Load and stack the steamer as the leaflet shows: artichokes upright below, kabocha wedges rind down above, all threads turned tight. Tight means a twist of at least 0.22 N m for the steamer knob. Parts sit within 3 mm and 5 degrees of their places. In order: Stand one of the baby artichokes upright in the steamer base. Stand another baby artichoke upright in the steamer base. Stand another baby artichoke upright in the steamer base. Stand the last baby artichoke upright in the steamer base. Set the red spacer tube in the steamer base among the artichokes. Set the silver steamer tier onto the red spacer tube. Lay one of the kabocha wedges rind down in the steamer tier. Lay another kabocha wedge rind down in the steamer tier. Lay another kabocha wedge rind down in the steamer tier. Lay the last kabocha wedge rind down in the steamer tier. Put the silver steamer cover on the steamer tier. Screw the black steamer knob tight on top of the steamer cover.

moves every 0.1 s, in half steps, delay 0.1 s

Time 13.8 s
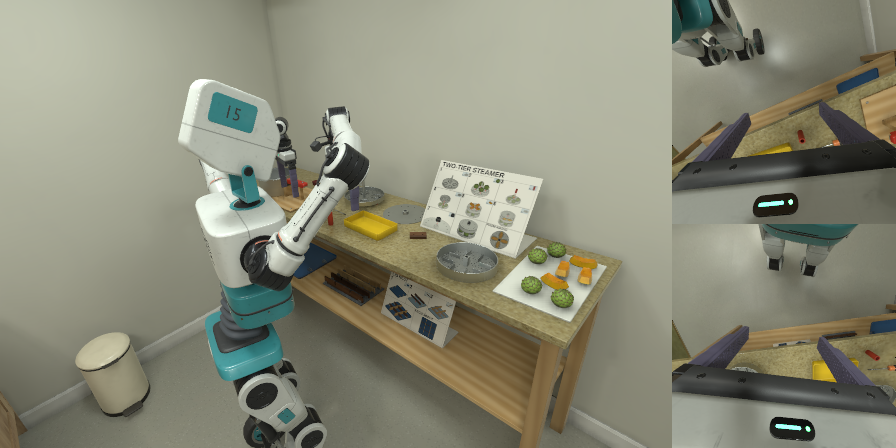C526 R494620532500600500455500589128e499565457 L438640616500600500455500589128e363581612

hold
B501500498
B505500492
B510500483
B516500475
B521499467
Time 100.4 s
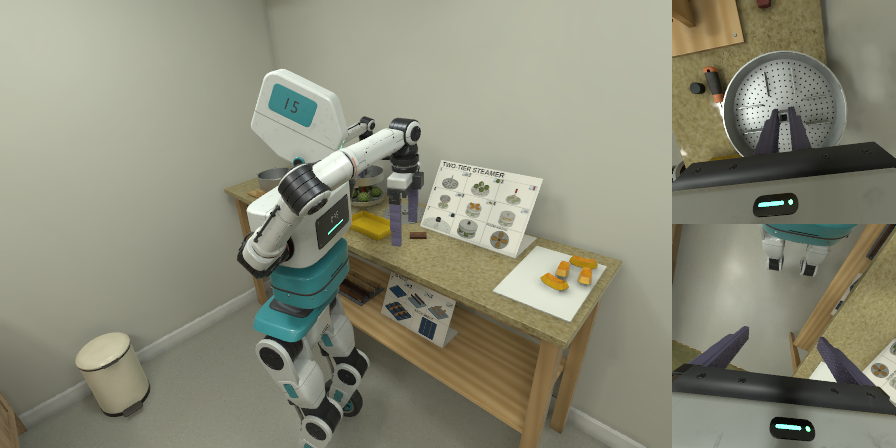C526 R534620475500600500545500589128e477566428 L517665710487598515574500567017e476609644

L498534500
L498520500
L498508500
hold
hold
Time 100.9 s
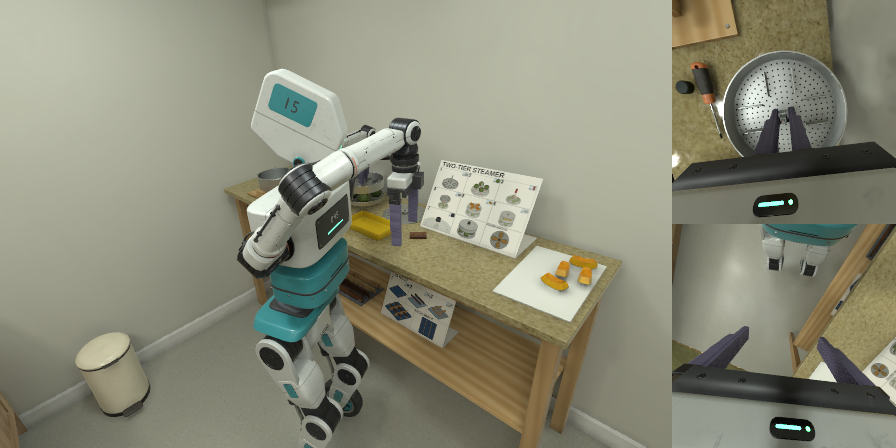C526 R534620475500600500545500589128e477566428 L517672710487598515574500567017e475611644

L500498500
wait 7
L500496500500500500539
L500500500
hold
hold
hold
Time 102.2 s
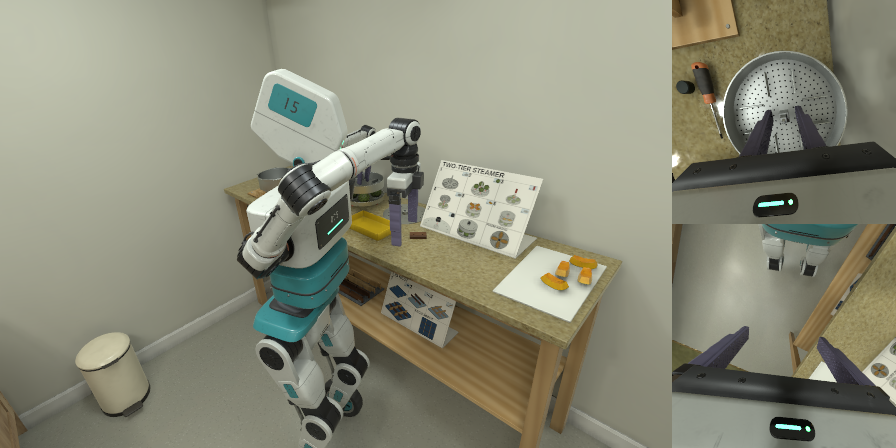C526 R534620475500600500545500589128e477566428 L517672710487598515574500567056e475611644

hold
hold
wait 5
L500476500
L498448500
L502424496500502500500
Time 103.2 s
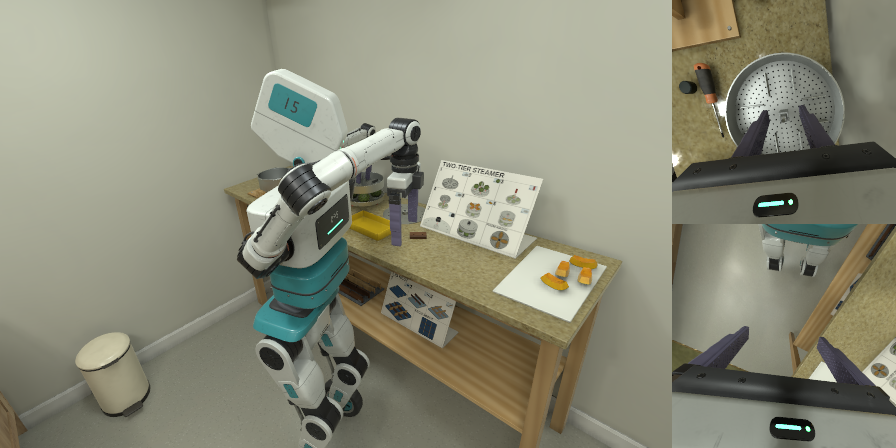C526 R534620475500600500545500589128e477566428 L517667710487598515574500567056e475609644

L510414484500504500500
L529434453498510498500
L546464421496518498500
L558486399496522498500
L565500386494524498500
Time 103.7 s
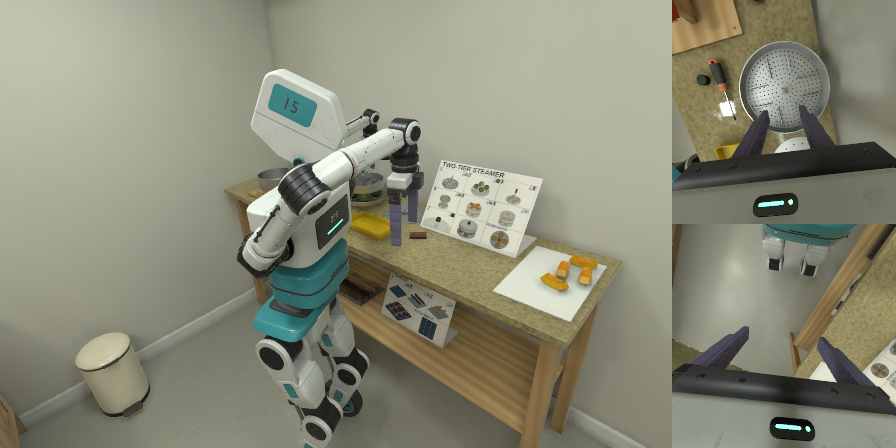C526 R534620475500600500545500589128e477566428 L526652694490598515582499557056e473603642

L569508382492526496500
L569510382492526496500
L567508382492526498500
L569508382492526498500
L569510382492526498500e538496507
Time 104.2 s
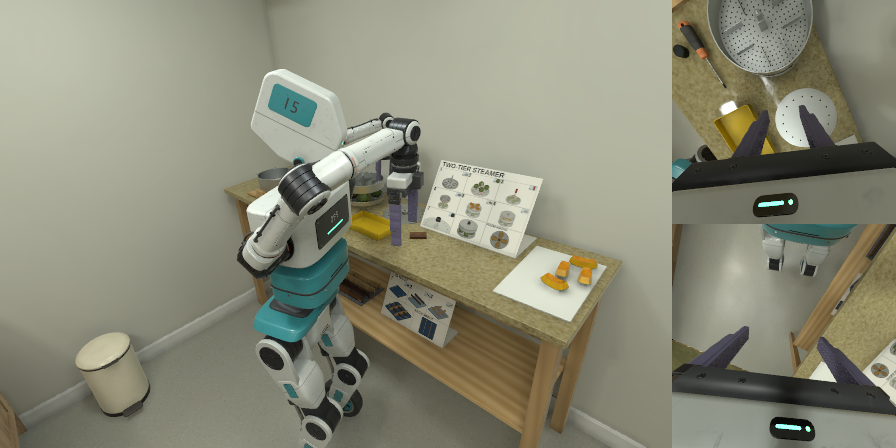C526 R534620475500600500545500589128e477566428 L545654662495599512594500535056e476604643

L569510380492526498500e544480503
L567510382492526498500e554482503
L566512390492526498500e558482501
L556510415494520498500e554486499
L539508439494514498500e542496499
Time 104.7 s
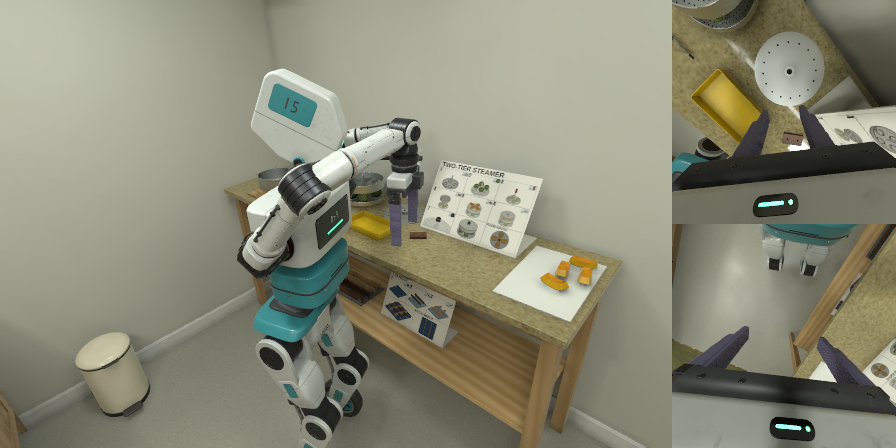C526 R534620475500600500545500589128e477565428 L562656633498600508599501513056e490599643

L521506468e522504502
hold
hold
hold
B501500499
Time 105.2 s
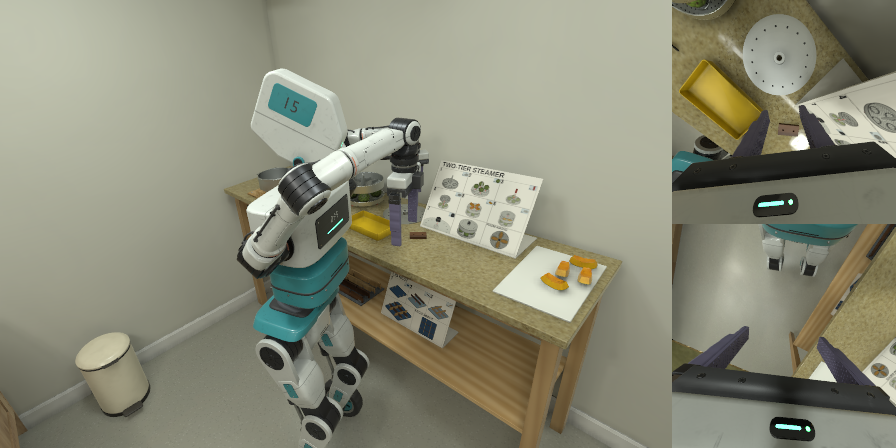C526 R534620475500600500545500589128e477565427 L565657629499600506600500510056e493600644

B505500492
B512500479
L504500496 B520499463
B528499450
R502502496 B534498440
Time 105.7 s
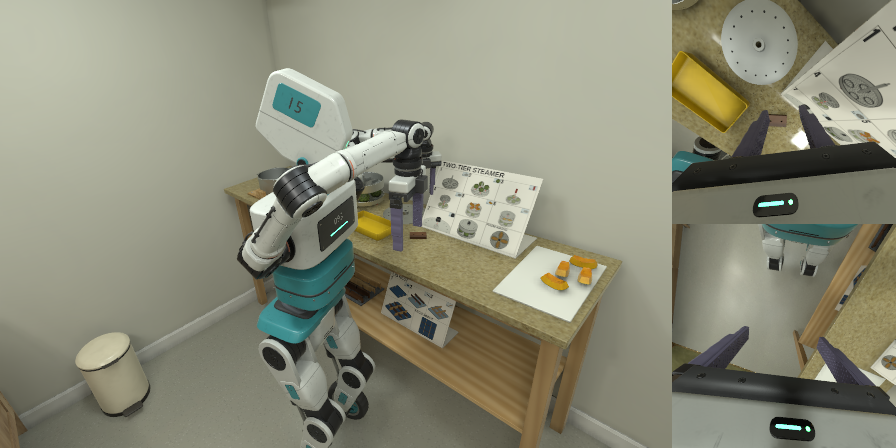C526 R536620463500600500554500584128e474565421 L583657613500600506600500499056e513600635

L502500498 B538498434
L502500498500502500500 B539498431
R498500498 B538498432
B535497437
B531498445
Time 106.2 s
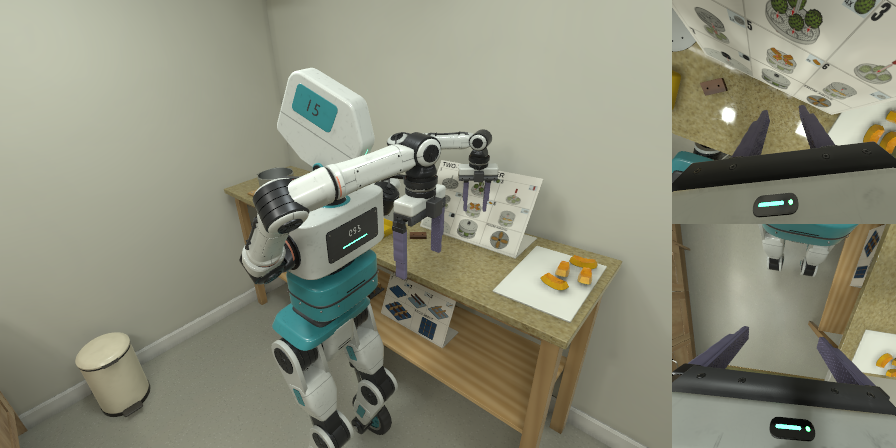C526 R536620431500600500574500567128e465565407 L620657564501600506596500473056e558600604

B525499456
L498500502 B517500470
R500498504 L498500504 B508500485
R500498504 L496498506500498500500
hold
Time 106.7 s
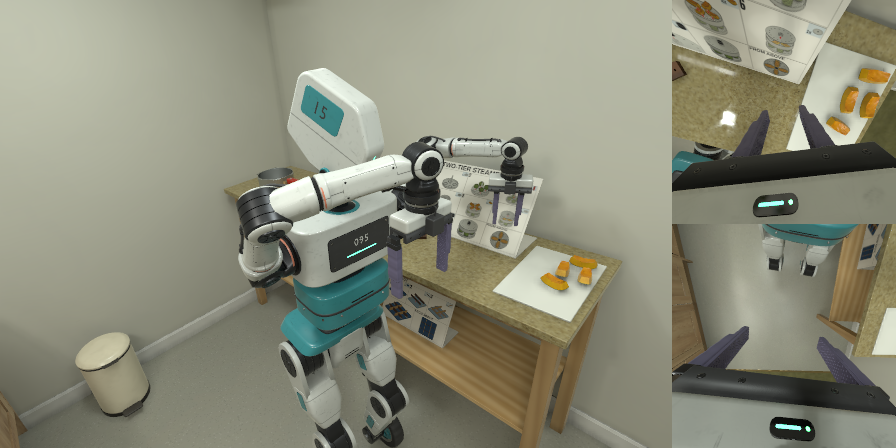C526 R533620420500600500580500560128e461565403 L630657544502600506593500464056e573600589

L500500502
hold
hold
hold
L500500496
L505502476500504500500
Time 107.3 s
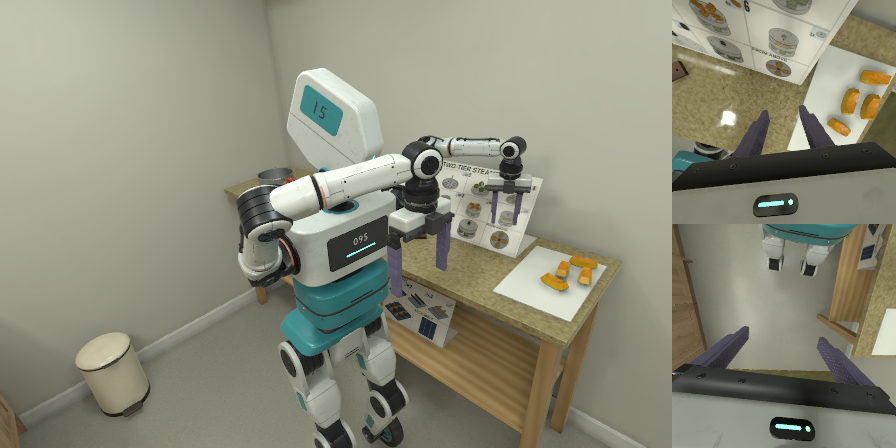C526 R533620420500600500580500560128e461565403 L630657544502600506593500464056e572600589

L511506450498512500500
L524512421496518502500
L538518405496520502500
L560528423496518502500
L579534452496516500500
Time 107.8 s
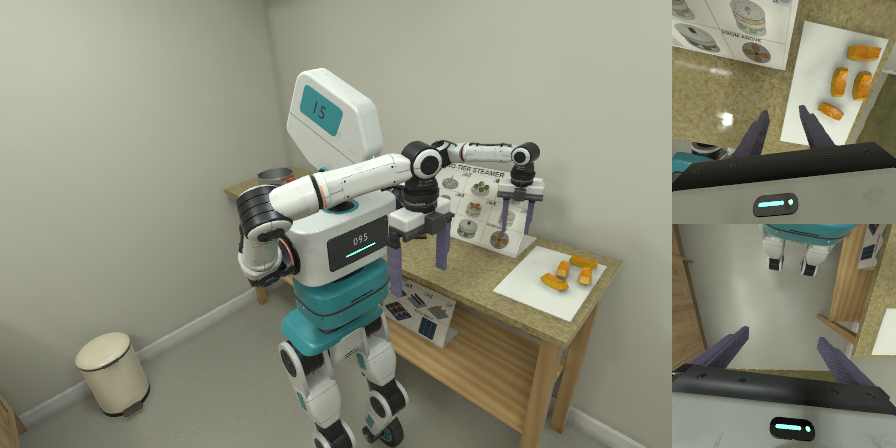C526 R533620420500600500580500560128e461565403 L637660526501600503588501452056e590608579

L599540470496514500500
L612546479498514500500
L612556483498512498500
L600562488498510498500
L570556492500508498500
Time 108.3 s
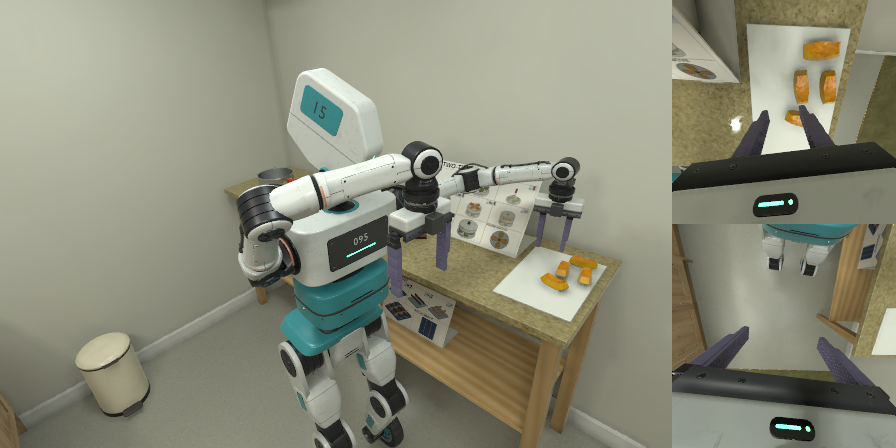C526 R533620420500600500580500560128e461565403 L664673519499600500581501441056e607628558

L542546495
L522526500
hold
hold
hold
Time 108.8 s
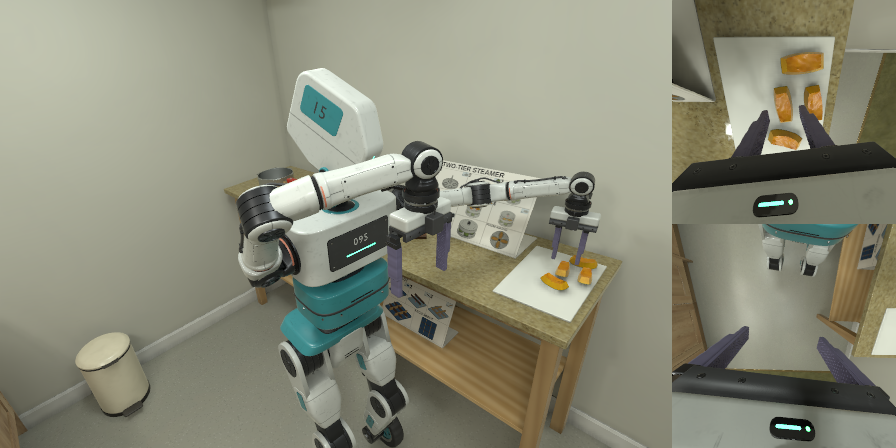C526 R533620420500600500580500560128e461565403 L672681517499600500579501439056e609631553

hold
hold
L500522502500498498500
L500544502
L500544502
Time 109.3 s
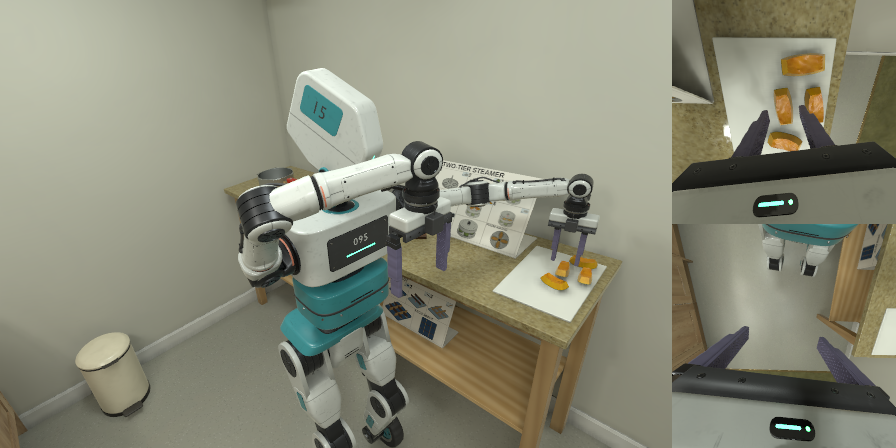C526 R533620420500600500580500560128e461565403 L672686518500600500580500440056e608632555

L502534500
L500518500
hold
L500500500
hold
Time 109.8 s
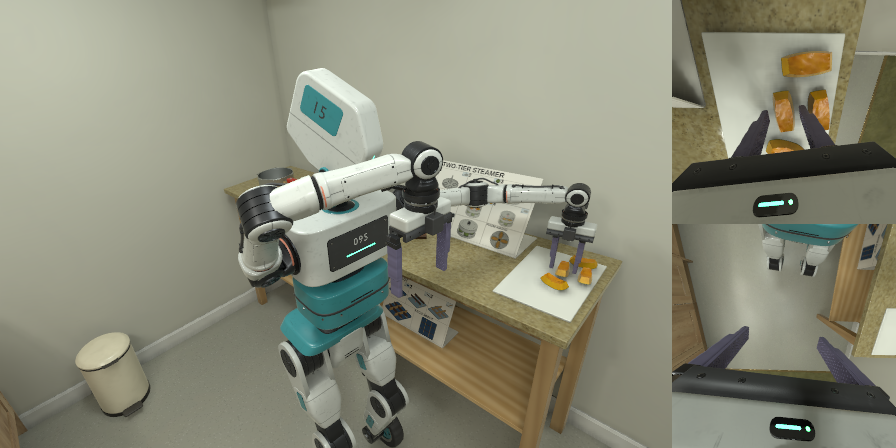C526 R533620420500600500580500560128e461565403 L672691518500600500580500440056e608632556

L500500500500498500460
L500500500500498500460
L500500500500500500460
hold
hold
L500500500500500500460
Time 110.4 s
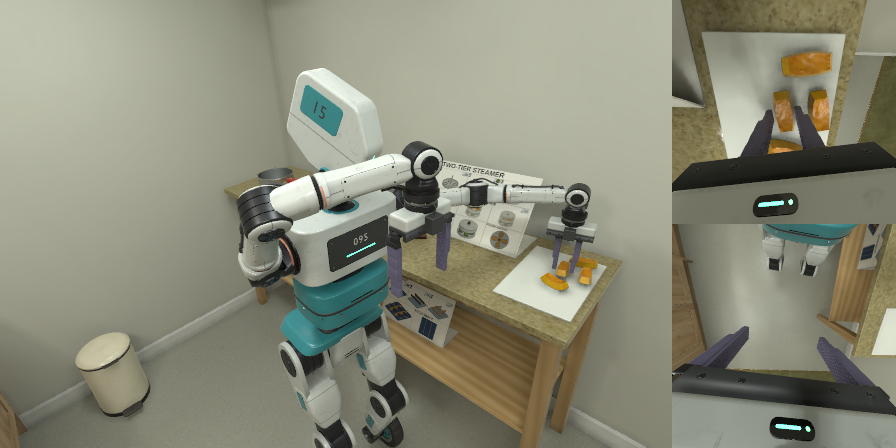C526 R533620420500600500580500560128e461565403 L672691518500600500580500440032e608632556

hold
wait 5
L500474500
L498446502
L484418504500498500500
L464404509500496500500
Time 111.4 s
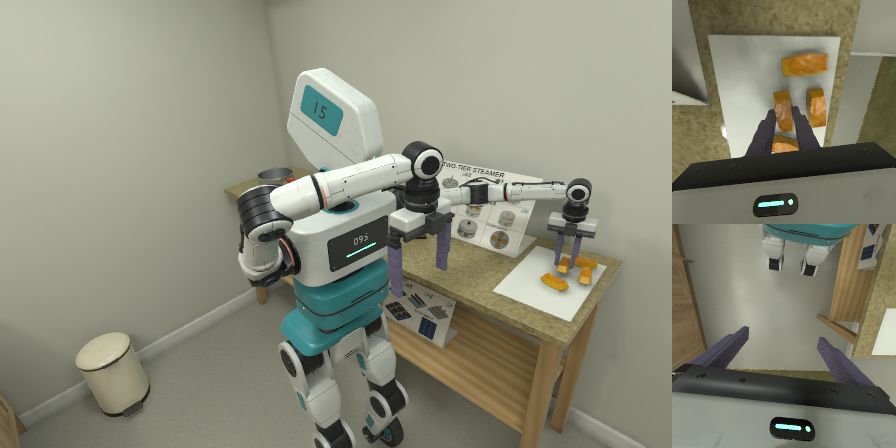C526 R533620420500600500580500560128e461565403 L672683518500600500580500440031e608630556

L432414516500492500500
L402438522500488502500
L387454527500486502500e430404592
L387462525498486504500
L406474520498488506500
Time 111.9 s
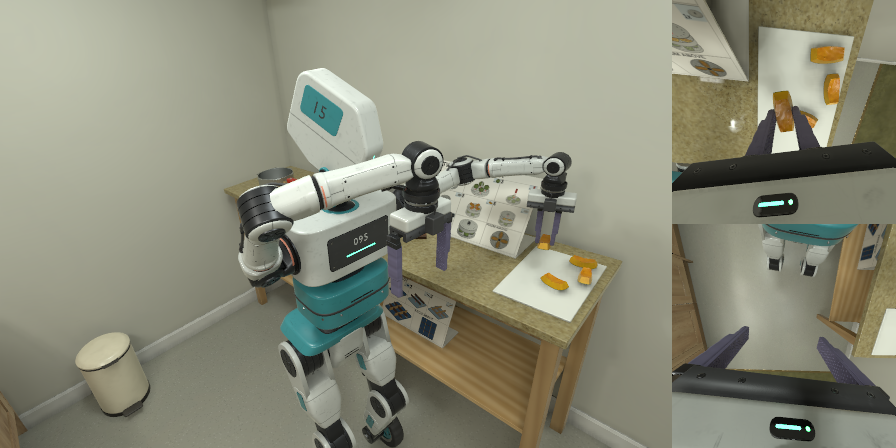C526 R533620420500600500580500560128e461566403 L649664524503600501586498449031e593610576

L434484515498492504500
L466492507
hold
hold
hold
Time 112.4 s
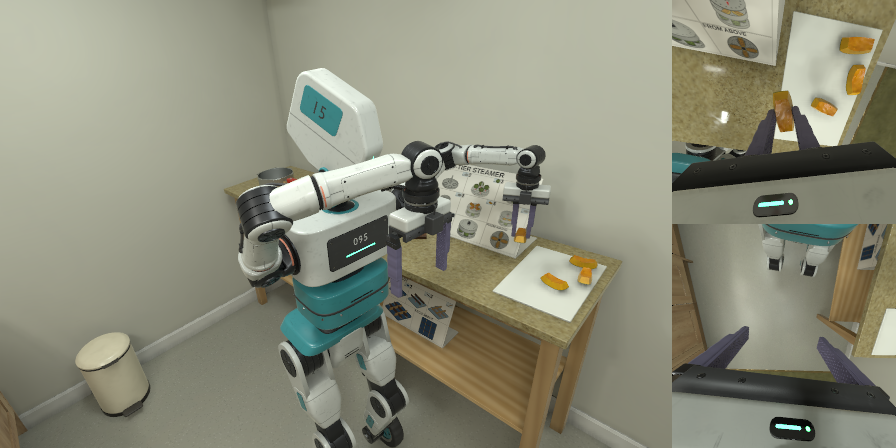C526 R533620420500600500580500560128e461565403 L637660526501600500588499453031e587605581

B499500501
L500500500 B493500508
B482500522
B468499537
L498498508 B457498550
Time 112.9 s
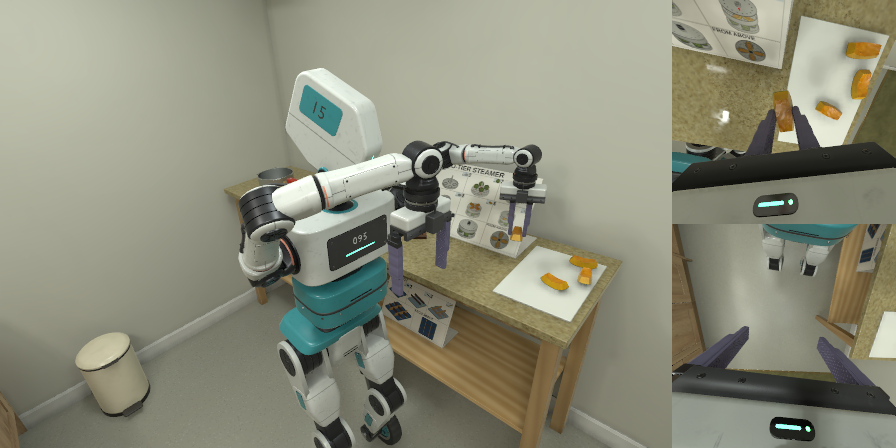C526 R534621426500600501577500563128e463566408 L633661537500600501590500457031e577605593

R498498506 B449497560
L498498502 B444497566
L498500502 B441496569
B442496569
B445497565
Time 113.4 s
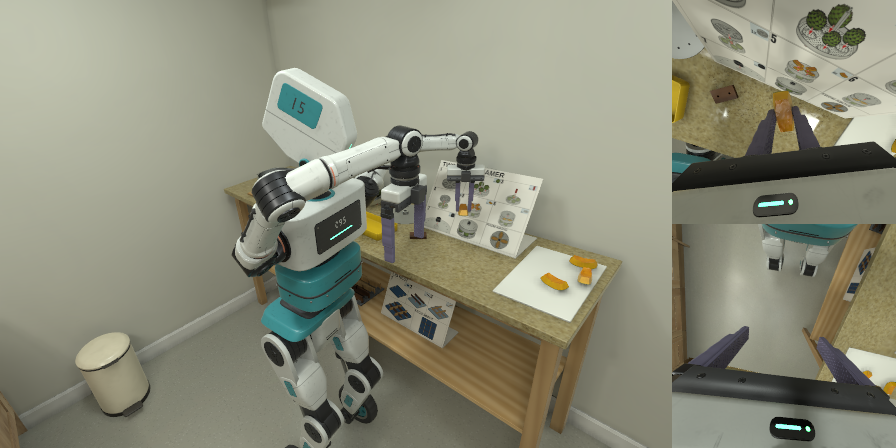C526 R529620463500600500560500580128e464566428 L597661595501600500598499480031e527605637

R500500498 B452497557
B461498546
L502500496 B472499533
R502502496 L504500494 B485500518
hold
